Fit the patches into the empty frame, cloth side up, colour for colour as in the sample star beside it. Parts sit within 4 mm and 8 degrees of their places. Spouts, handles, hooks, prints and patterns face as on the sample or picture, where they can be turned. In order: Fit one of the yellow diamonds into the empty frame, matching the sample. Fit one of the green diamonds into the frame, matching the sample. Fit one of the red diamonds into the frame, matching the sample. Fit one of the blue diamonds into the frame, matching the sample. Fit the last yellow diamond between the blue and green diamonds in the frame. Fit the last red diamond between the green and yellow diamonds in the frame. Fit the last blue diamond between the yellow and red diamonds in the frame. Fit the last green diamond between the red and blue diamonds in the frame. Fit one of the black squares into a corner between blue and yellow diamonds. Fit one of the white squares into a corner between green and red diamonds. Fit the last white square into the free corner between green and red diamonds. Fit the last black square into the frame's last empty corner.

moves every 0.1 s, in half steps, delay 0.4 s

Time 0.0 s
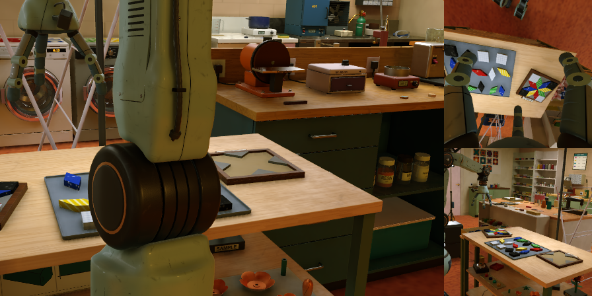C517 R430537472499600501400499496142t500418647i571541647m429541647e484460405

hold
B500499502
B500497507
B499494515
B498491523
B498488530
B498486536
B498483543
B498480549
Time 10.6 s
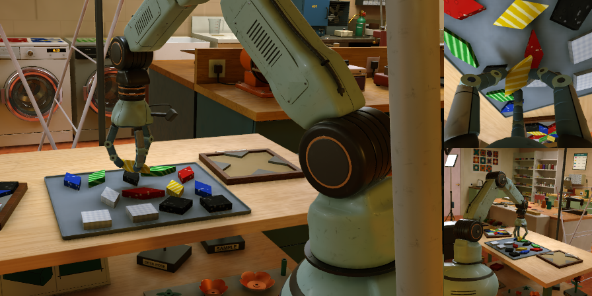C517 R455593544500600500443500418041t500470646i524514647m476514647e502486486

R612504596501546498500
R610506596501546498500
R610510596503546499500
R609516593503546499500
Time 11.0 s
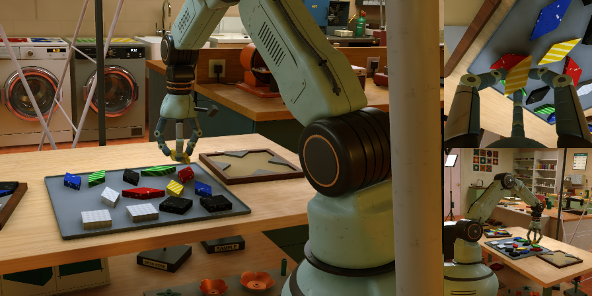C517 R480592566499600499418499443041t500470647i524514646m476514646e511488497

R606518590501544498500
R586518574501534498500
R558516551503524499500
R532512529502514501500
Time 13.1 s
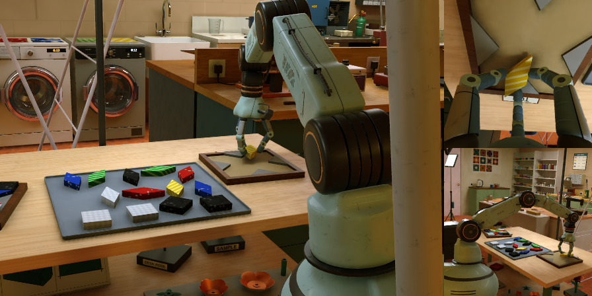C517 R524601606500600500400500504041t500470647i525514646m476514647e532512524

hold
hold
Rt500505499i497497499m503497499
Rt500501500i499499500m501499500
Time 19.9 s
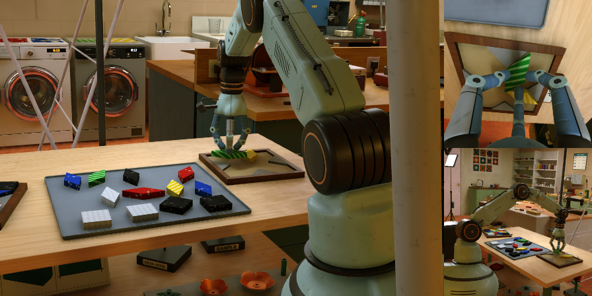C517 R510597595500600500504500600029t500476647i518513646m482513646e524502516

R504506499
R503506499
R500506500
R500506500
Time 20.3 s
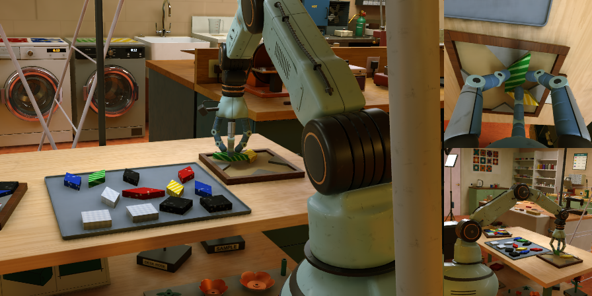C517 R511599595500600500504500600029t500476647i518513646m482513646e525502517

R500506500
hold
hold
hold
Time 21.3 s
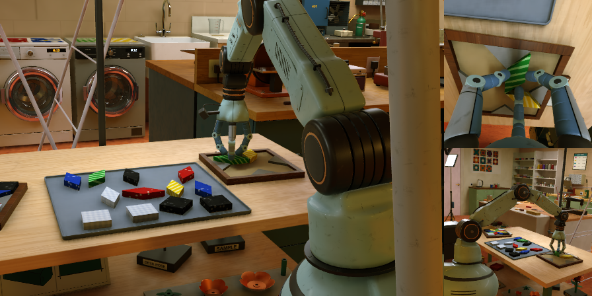C517 R512601595500600500504500600029t500476647i518513646m482513646e525503517

hold
hold
R500498500
R500492500
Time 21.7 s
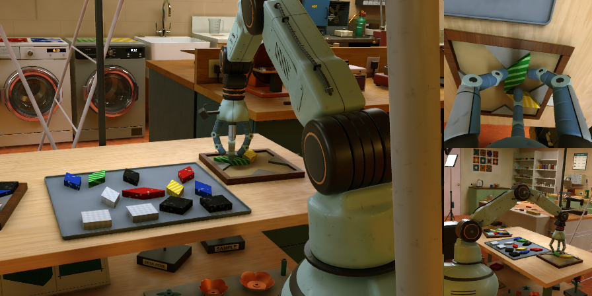C517 R512601595500600500504500600040t500471647i524514647m476514646e525503517

R497484497t500495500i504503500m495503500
R491476490
R474472471500498500500
R452470444500496500500t500499500
R431472420500496500500
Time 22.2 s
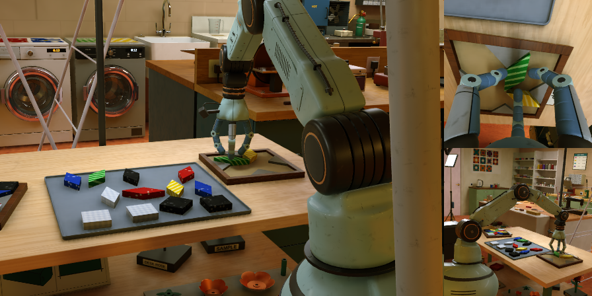C517 R511599595500600500504500600044t500469647i526515647m474515647e525502516

R418480404500494500500
R412490397500494500500
R410496397497494501500
R411504395497494501500
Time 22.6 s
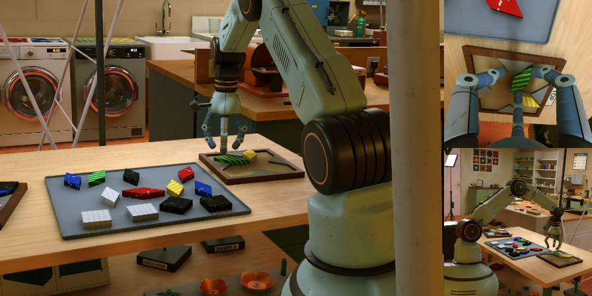C517 R504594586500600500503500600052t500466647i529517647m470517647e522496511

R413512396498494499500
R411518395500494500500
R413524400499494502500
R423526412497496501500
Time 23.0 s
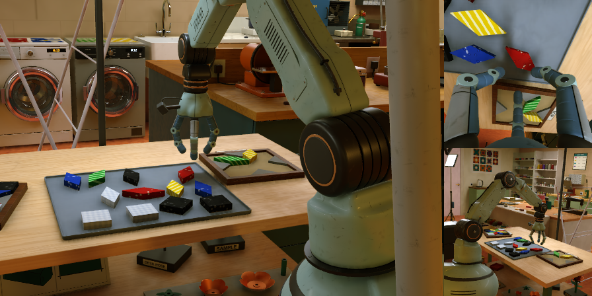C517 R485592564500600500498500600052t500466647i529517647m470517647e514485496

R444524433498496499500
R465520457
R485514482
R495508496499500502500
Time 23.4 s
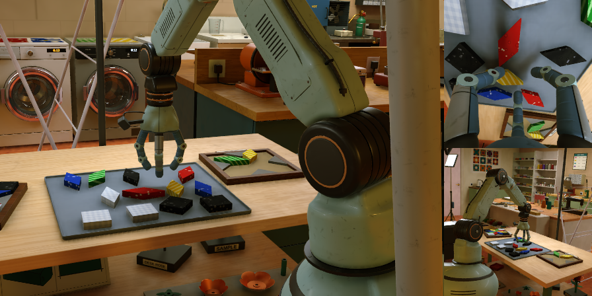C517 R466596541500600501493499600052t500466647i529517647m470517647e506482485

hold
hold
hold
R502506501
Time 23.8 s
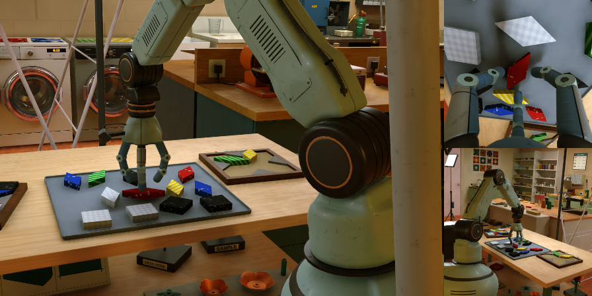C517 R459600533501600500492500600052t500466647i529517647m470517647e502483481

R504512501500498500500
R502518501
R502520501
R500516500
R500512500t500506500i494496500m505497500
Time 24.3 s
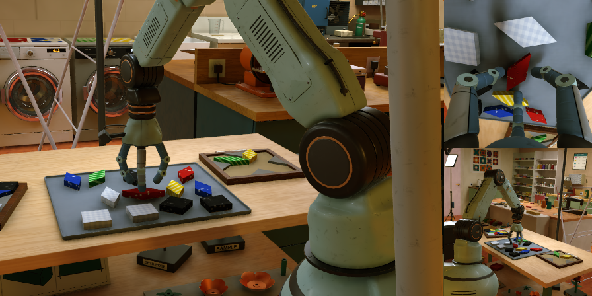C517 R459601533500600500492500600052t500466647i529517647m470517647e502483481

Rt500512500i489493500m510494500
Rt500512500i489493500m510494500
Rt500501499i498498499m501499499
Rt500504497i494496496m505497497
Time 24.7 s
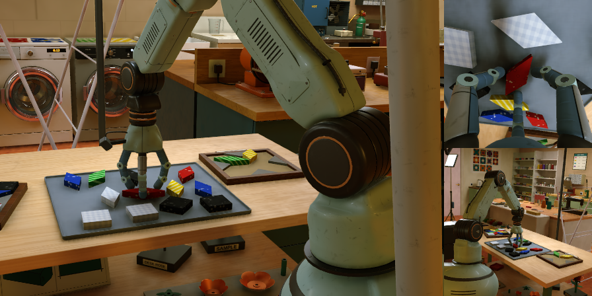C517 R459605533500600500491500600052t500466647i529517647m470517647e501485483

R500502500t500506496i492494495m507495496
Ri493495497
Rt500507498m505496498
Ri495495498
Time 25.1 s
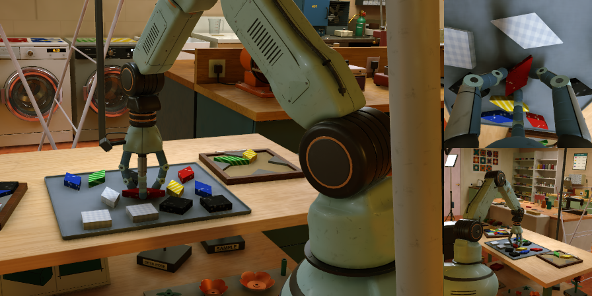C517 R459605533500600500491500600043t500470648i525515648m474515647e501485483

R500492500
R500484500
R502472501
R509464505
R528458523500502500500
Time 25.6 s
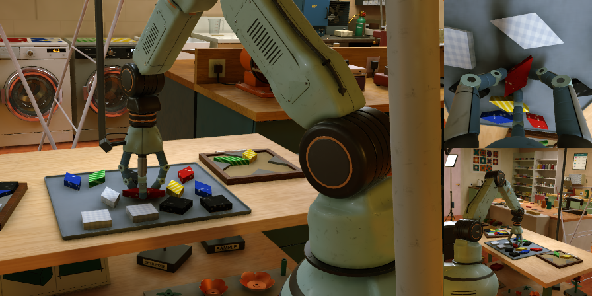C517 R459605533500600500491500600041t500470646i523514647m475515646e500485483

R553458541
R581468564500504500500
R605480581500506500500
R614492589500506500500i495494497m504495498
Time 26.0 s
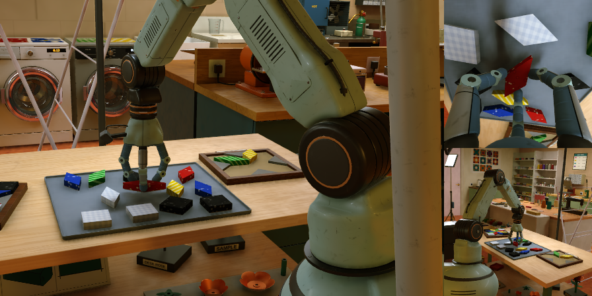C517 R460600534500600500491500600041t500470647i523514647m475515646e503482481

R616498589500504500500
R620500591501506498500
R620502591501506498500
R620508591501506498500
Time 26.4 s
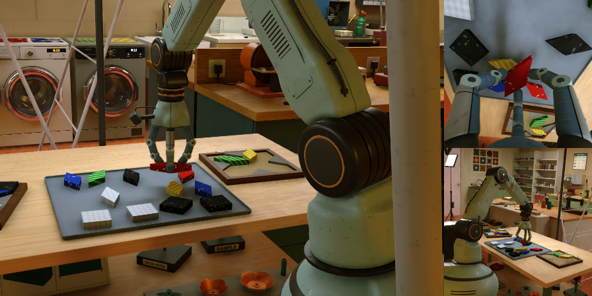C517 R477592547500600500494500600041t500470647i523514647m475515646e511479485

R618512590501506498500
R616516589500504500500i496494499
R611518585500504500500
R590518569503504499500
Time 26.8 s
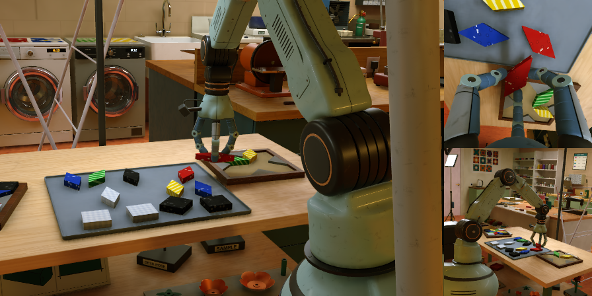C517 R503592567500600500498500600041t500470647i523514646m475514646e521482496

R565516549503504499500
R533512527
R511508510m503495499
hold
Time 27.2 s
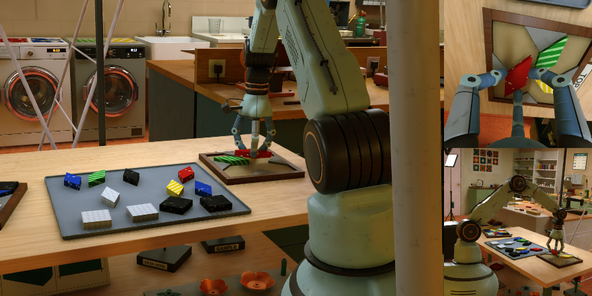C517 R528595586499600499502501600041t500470647i524514647m475514646e532491510

hold
R498500499
hold
hold
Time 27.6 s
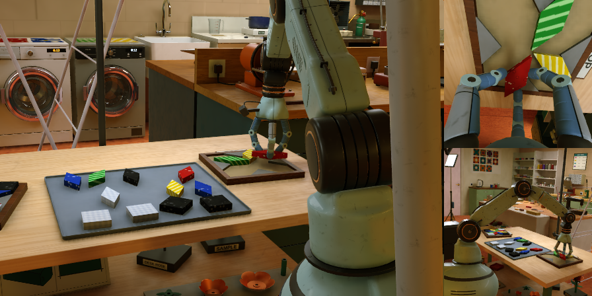C517 R538598593499600500504500600041t500470647i524513647m475514646e537497516

R500504500
R500508500500498500500
R499510502
R499510502
R499510502
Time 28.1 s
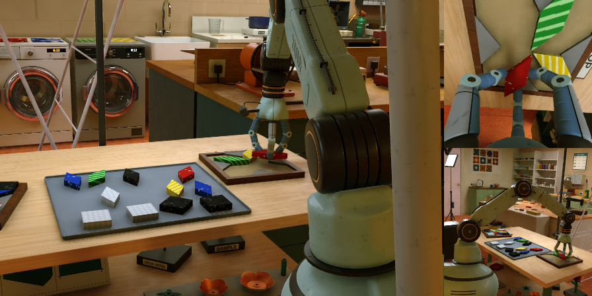C517 R537598593500600500504500600041t500470647i524513647m475514646e537496516

R500512500
R500512500
R500510500
R500508500
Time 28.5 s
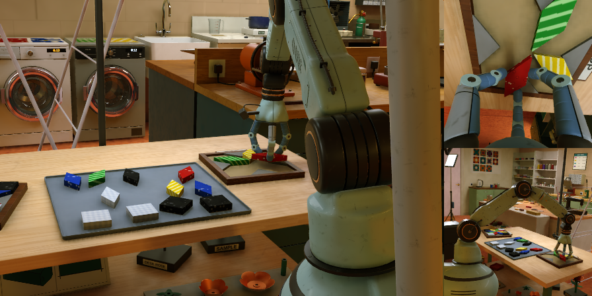C517 R537600593500600500503500600041t500470647i524513647m475514646e536497516

R499506502
hold
hold
hold
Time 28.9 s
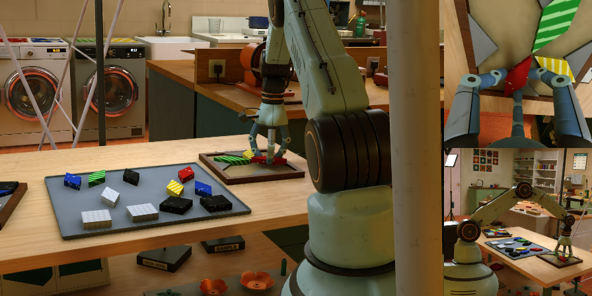C517 R537602593500600500503500600041t500470647i524513647m475514646e536499517

Rt500504499i498497499m501497500
Rt500501500i500499500m500499500
Rt500498500i502501500m498501500
Rt500497500i503502500m497502500
hold
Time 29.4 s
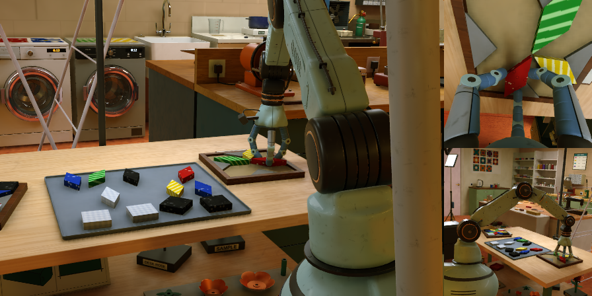C517 R537603594500600500503500600041t500470647i524513647m475514646e536499518

Ri502501500m499501500
R500496500t500501500i502501500
R500490500
R499482497500502500500t500499500i502501500m499501500
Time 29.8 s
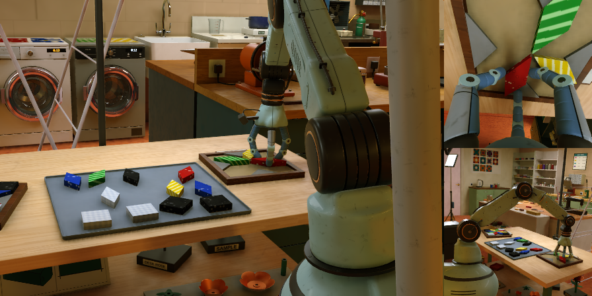C517 R537603594500600500503500600047t500467647i526515647m473515647e536499518

R493472489500506500500
R477464470500516500500
R454462445500534500500
R431466420501550498500m499500500
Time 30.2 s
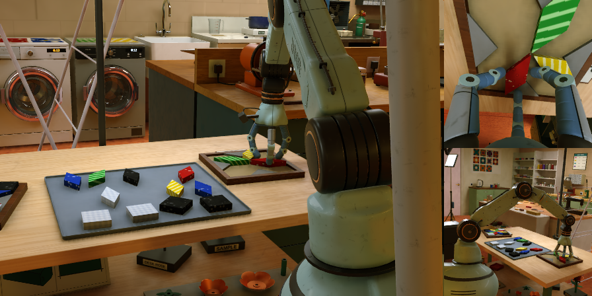C517 R537601593500600500504500600049t500467647i528516647m472516647e536498517

R417476401499560497500
R412488391498564499500
R411500389497566501500
R412510391499566502500
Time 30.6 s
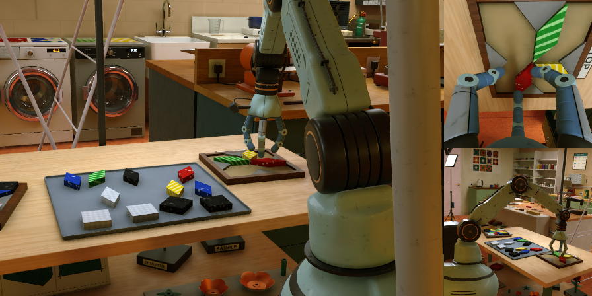C517 R530594585500600501522499598051t500466647i529517647m471517647e534491511

R411520393500566500500
R420526405498560499500
R439528427498546499500
R462526452499530502500
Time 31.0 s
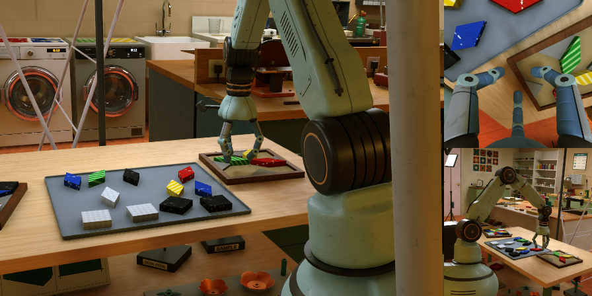C517 R511593561500600501565500576052t500466647i529517647m471517647e525479494

R482518479499514502500
R494510493
R498506499498502499500
R500502500
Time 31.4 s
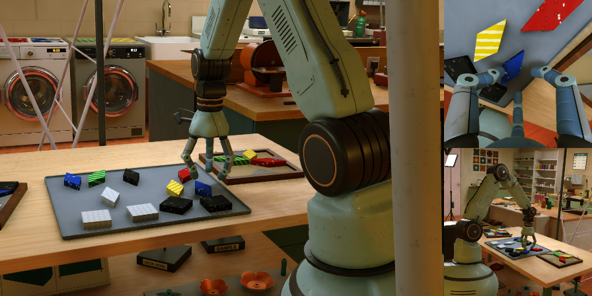C517 R495598542501600501589499545052t500466647i529517647m470517647e517476484

hold
hold
R501506503
R501512504
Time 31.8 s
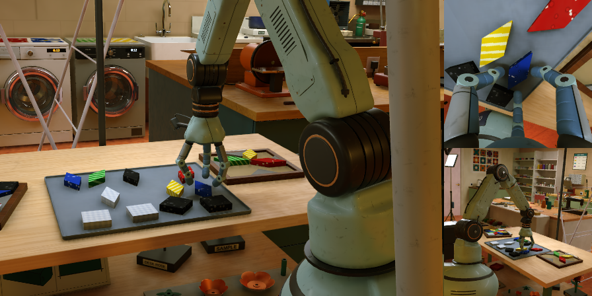C517 R494600540500600500591500541052t500466647i529517647m470517647e516476484

R501518504
R502520501
R500518500
R500512500t500507500i494497500m506497500
Rt500513500i489494500m511494500
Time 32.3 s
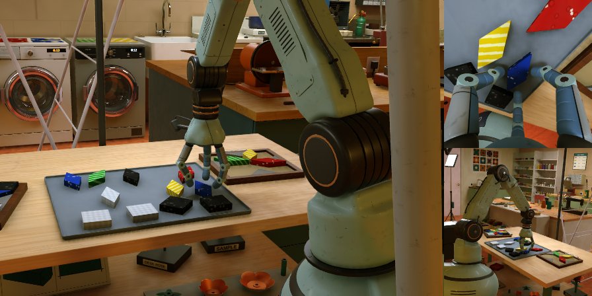C517 R494602541500600500591500541052t500466647i529517647m470517647e516477485

Rt500513500i488494500m511494500
Rt500503499i497498499m502499499
Rt500506496i494495495m506496496
Rt500507496i492494495m507495496
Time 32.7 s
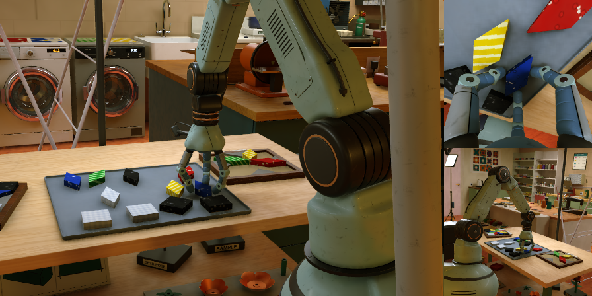C517 R494605541500600500591500541046t500469647i527515647m473515647e515479487

hold
Ri493495497
R500498500
R500490500
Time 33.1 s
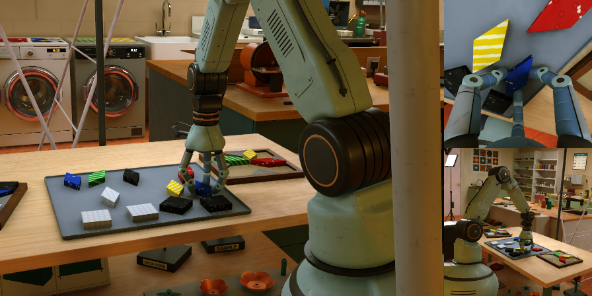C517 R494605541500600500591500541042t500471647i525515647m475515647e515479487

R500480500
R501466503
R505454508500502500500
R520454527500508500500
R540460553500518500500
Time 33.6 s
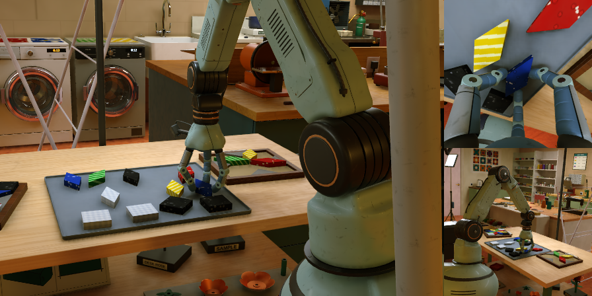C517 R494604541500600500591500541041t500471647i524515646m475515647e515478486

R563476583500528500500
R581494604500536500500
R588508615500538500500
R588516613500538500500i494494498m506494498
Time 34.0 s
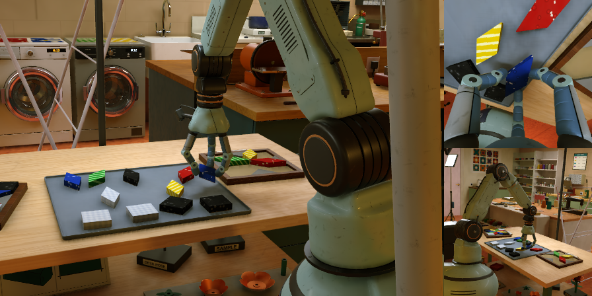C517 R497595545500600500593500537041t500471647i524515646m475515647e518475483

R570520589501532498500
R549522563503522499500
R526518533503512499500
R510514512
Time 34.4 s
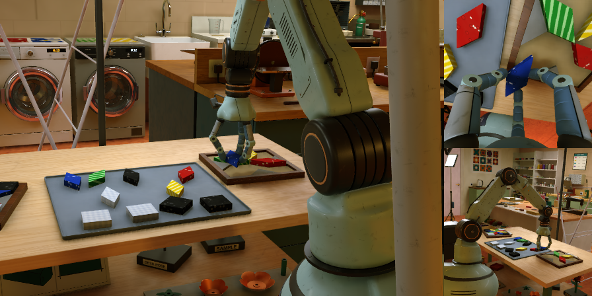C517 R515594568499600499599501511041t500471647i524515646m475515647e524480496

hold
hold
hold
R499502502
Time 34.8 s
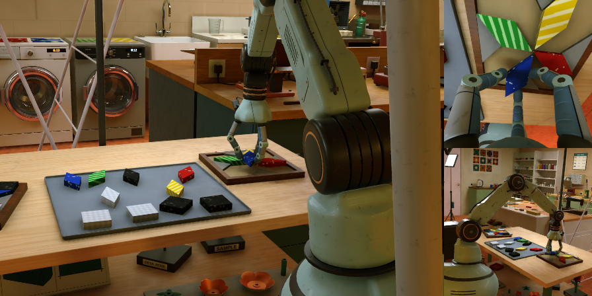C517 R524598580500600499600500496042t500471647i525514647m475514647e529488507

R499506502
R499508502
R499510502
R501512503
R502512501
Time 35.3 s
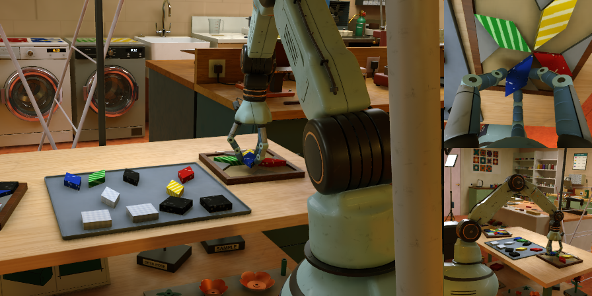C517 R524598580500600500600500496042t500471647i525514647m475514647e529489507

R501510498
R501510498
R500510500
R500510500i496494499m506494497
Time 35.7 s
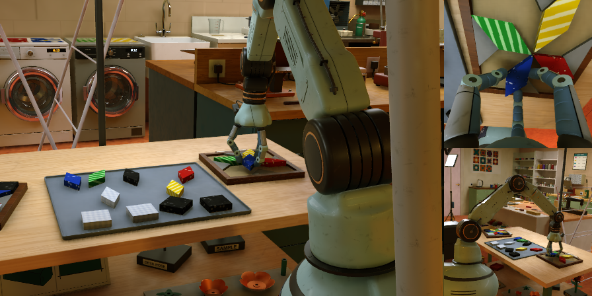C517 R524600581500600500600500496042t500471647i525514647m475514647e529490508

R500500500
hold
hold
Ri496493498m504496499
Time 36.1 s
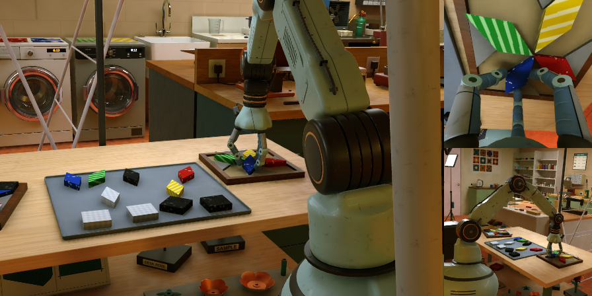C517 R525602580500600500600500496041t500471647i523515646m476514647e529491509

hold
hold
hold
hold
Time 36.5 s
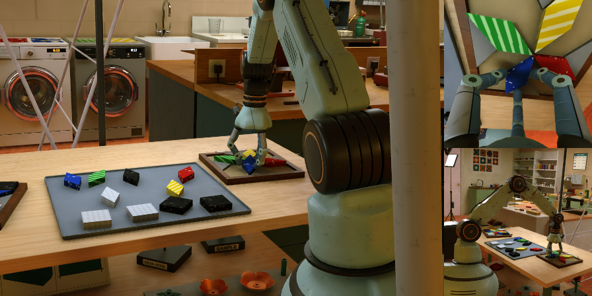C517 R525602580500600500600500496040t500471647i524515647m476513646e529491509

R499494502
R497486501
R498482499
R498486499m502496498
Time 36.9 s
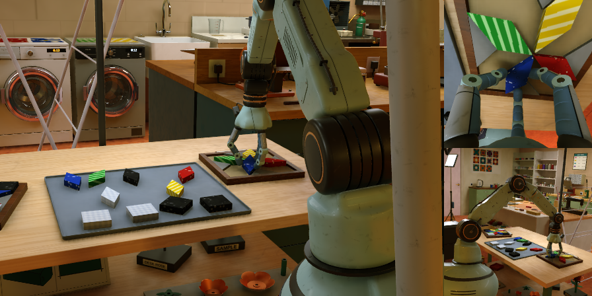C517 R525602580500600500600500496040t500471647i524514647m477513646e529491509

R498492499
hold
R500500500
hold
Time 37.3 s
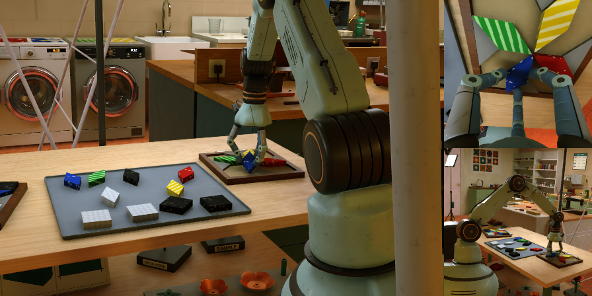C517 R524599580500600500600500496039t500471647i525514647m478513646e529489508

hold
R500502500
R501504498500502500500m501496499
R501508498500504500500
R502510501
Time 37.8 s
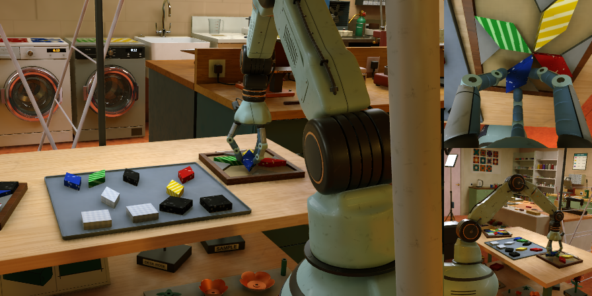C517 R524598580500600500600500496040t500471647i525514647m477513646e529489508

R501510503
R502510501
R500510500
R500510500
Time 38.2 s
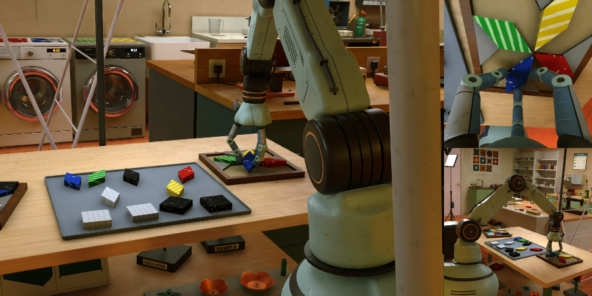C517 R524600580500600500600500495040t500471647i524514647m477513646e529489508

R502510501
R500500500
hold
hold
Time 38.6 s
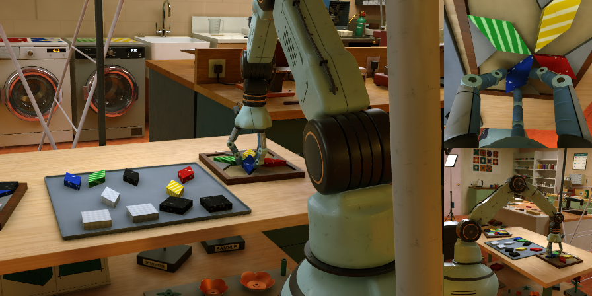C517 R524602580500600500600500495040t500471647i525514647m477513646e529491509

hold
Ri495493497m501497500
hold
R501500498
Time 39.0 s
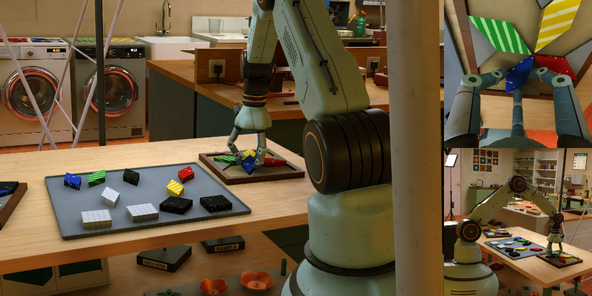C517 R524602580500600500600500495040t500471647i524514647m477513645e529491509

R501500496500498500500
R501502496500496500500
R501504496
R501506498
R500506500
R499508502
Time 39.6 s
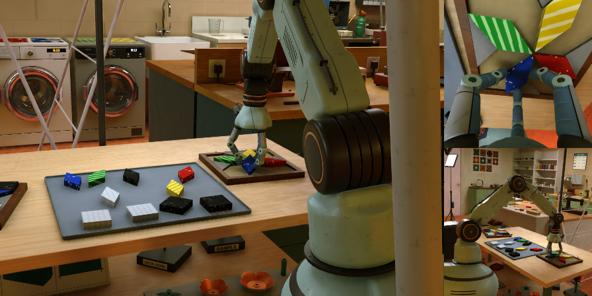C517 R524602580500600500600500496040t500471647i524514647m477513646e529490509

R499508502
R501504503
hold
hold
